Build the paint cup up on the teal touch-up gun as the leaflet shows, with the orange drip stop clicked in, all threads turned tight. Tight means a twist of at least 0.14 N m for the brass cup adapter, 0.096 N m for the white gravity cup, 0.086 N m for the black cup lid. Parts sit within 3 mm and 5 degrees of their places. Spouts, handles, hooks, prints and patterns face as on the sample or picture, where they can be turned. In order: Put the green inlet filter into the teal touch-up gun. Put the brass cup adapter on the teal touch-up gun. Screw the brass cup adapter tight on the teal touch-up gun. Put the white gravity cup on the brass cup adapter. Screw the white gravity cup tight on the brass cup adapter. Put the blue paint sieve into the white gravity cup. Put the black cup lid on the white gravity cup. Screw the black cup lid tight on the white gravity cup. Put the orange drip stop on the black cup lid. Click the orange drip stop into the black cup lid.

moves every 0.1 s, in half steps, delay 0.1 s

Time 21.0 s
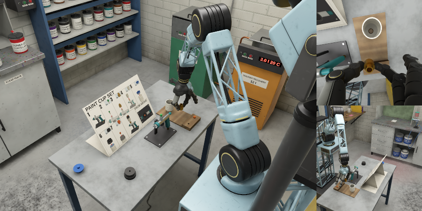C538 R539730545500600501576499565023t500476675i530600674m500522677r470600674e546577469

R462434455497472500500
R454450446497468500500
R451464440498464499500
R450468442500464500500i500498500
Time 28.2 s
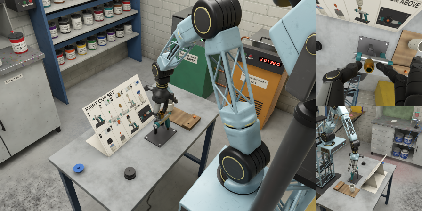C538 R508717510501600500540500591038t500468676i530619662m500530678r470623658e543562441

R500500500500410500500i500503497r500501499
R500500500499410502500i500503497
R500500500499410502500i500503497
R500500500500410500500i500503497
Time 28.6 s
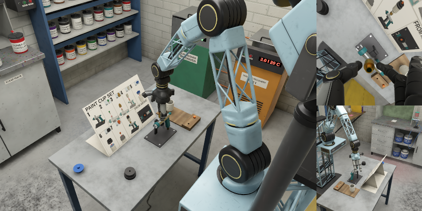C538 R508717509500600500476500597038t500468676i530617664m500530678r470625657e548561444

R500500500500408500500i500504496
R500498500500408500500
R502498501500410500500i500506495
R500500500499410502500
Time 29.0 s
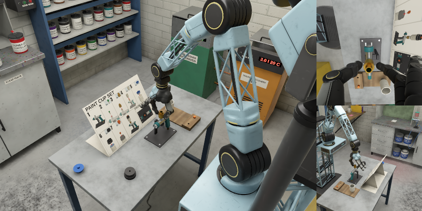C538 R507717509501600500421500561038t500468676i530615665m500530678r470625657e553562447

R500500500499410502500
R500500500500410500500i500505496e530504520
R501500498500410500500i500505496
R501500498500410500500i500505496
